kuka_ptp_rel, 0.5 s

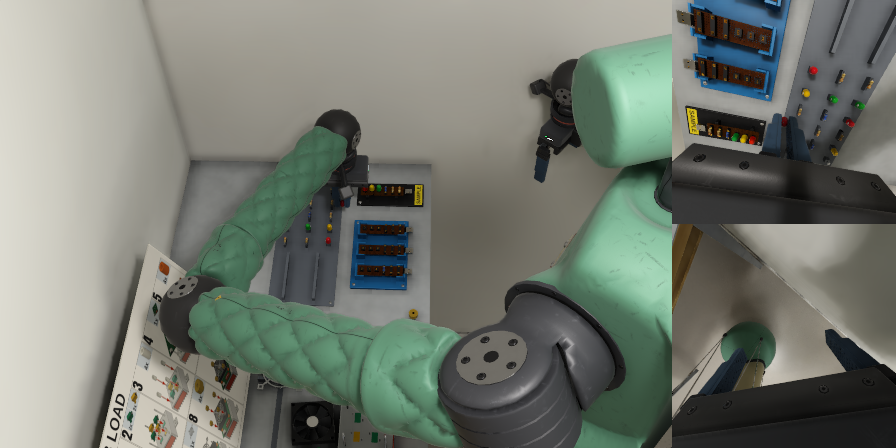R joints -19 28 16 131 35 -113 7, 424 -465 978, 1 1 -100, 1 -100 -1, 110. L joints 63 13 -92 85 63 -80 24, 716 -139 914, 1 0 -100, 78 63 1, 9. Torso joints 923. Base. Camera -105 630 2359, 44 -40 -80, -73 -68 -6

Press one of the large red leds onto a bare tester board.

R: PTP_REL {A1 0.03, A2 -0.01, A3 -0.08, A4 -0.16, A5 -0.06, A6 0.11, A7 -0.04}
L: PTP_REL {A1 -1.75, A2 1.62, A3 -1.27, A4 6.42, A5 -2.46, A6 -0.47, A7 5.18}
L: GRIP(6.5)
SET_torso({t1 0.9})
